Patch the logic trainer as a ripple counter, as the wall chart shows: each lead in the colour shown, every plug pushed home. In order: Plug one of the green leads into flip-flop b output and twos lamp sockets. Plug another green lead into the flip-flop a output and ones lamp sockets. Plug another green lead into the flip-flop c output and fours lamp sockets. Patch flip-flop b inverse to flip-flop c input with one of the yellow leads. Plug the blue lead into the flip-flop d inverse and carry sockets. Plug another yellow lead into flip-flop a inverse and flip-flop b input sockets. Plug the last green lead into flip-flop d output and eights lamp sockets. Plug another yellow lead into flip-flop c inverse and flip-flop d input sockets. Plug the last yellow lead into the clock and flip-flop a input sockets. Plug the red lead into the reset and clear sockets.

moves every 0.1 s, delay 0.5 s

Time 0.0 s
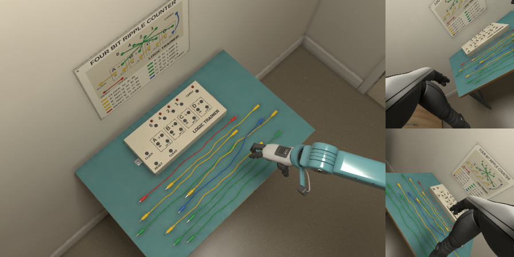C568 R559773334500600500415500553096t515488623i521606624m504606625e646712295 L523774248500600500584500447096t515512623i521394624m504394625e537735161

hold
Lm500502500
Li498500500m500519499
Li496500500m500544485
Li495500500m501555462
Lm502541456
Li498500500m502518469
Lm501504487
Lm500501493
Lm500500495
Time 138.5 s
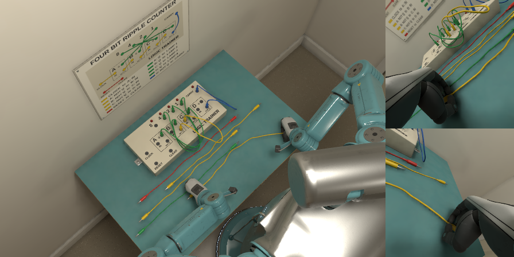C568 R590846387500600502492498600000t517537606i519555607m507543574e638763404 L504846327499600501573502432000t517463606i519445608m506456574e475778257

Rm500500497 Lm500500497
Lm500500497
R499499500m500500497 L500499500
R496490503499498502500 L497490503501500499500m500500497e495492501
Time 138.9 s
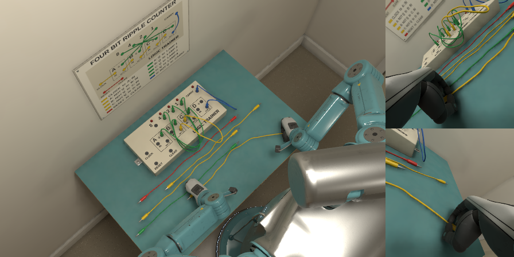C568 R590846387500600502492498600000t518538606i519553607m507543570e638763404 L504846327498600501573502432000t518461605i519446607m506456570e475778257

R491479506498496505500 L493479507502500497500e490486499
R481474505496494507500t501506497i501494497m500501498 L487474509503501496500t500497498i501504498m500499498e488482494
R470475503495492509500 L483474510504501495500t500498499m500499500e488481489
R460476502495491511500 L479475511506500494500m500500502e489480486
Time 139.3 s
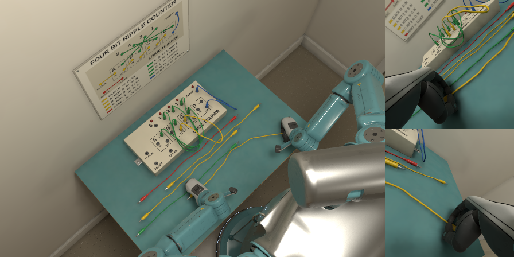C568 R590846387500600502492498600000t518538606i519553607m507544567e638763404 L504846327498600501573502432000t518461605i519446607m506456566e475778257

R455476501494490512500t501503499i501497498 L477476512506501494500e490479484
R452476500494489513500m500500502 L475476512506501494500e491479484
R451476500494489513500 L475476512507501493500i500503499m500500502e492480485
R452477499494489513500m500500503 L475477512507501493500
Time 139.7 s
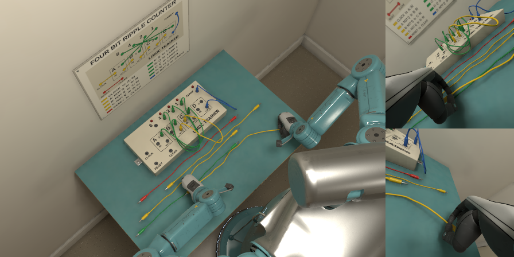C568 R584837389492600497486501599000t518538606i519553608m507544564e642758405 L500837330503600505573501431000t518462606i519447607m506455564e472773256

R451477499494489513500 L475477512506500493500
R451480498494489513500e484493504 L474479512506500494500
R450483497494490513500e479496504 L474483512507501494500
R449487495494490513500e476501503 L472487513507501494500
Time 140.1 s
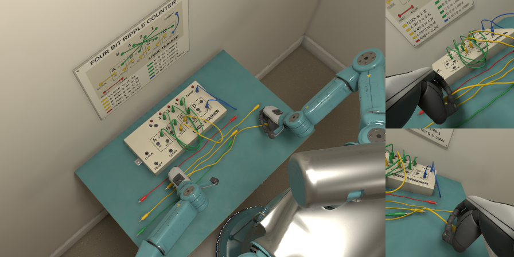C568 R564827388476596486470506595000t518538606i519553608m507544564e640752407 L490827335512598514572501431000t518462606i519447607m506456566e467764250

R448490492494490513500e473505501 L471491513506501493500
R448493491494490512500 L471492513506501494500
R448496490495490512500 L471495513506500494500
R448497489495490512500 L471496513505500494500
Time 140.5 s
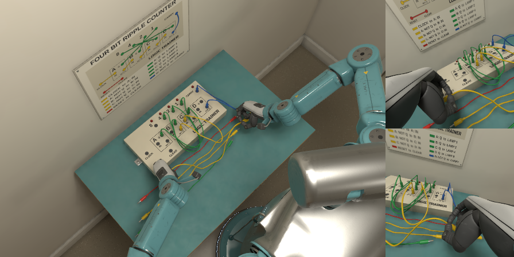C568 R542817387462588472453507588000t518538606i519553608m507545566e634749409 L480817341522595523572500430000t517462606i519447608m506456567e465757244

R447497489494491511500 L471496513505501494500t501497499
R447497490494491511500e462512490 L471496513506501494500m500500499
R448497490495491512500e461513487 L471496513506500494500
R449499490495491512500 L471498513506500495500t500497499
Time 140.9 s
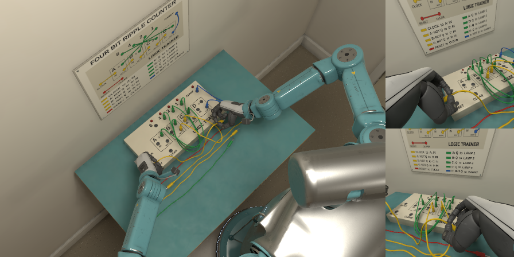C568 R516812382452576457438505578000t518538606i519553608m507545566e618752409 L466813347532589532571500429000t517462606i519447608m506456567e464752243

R453503491495491511500 L473502513506501495500
R464512496496493508500 L479514511504501496500
R477521501497496506500 L486524509503500497500
R489522504 L492525507
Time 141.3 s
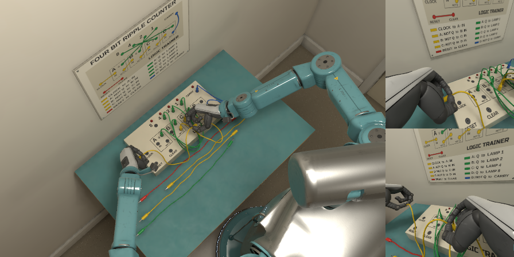C568 R496810377448565445428501569000t518538606i519553608m507545566e606755406 L455811352539584538570500428000t518462606i519447608m506456567e463751247

R496516504500499502500 L496519504501500499500
R498508502 L499510502
hold
hold
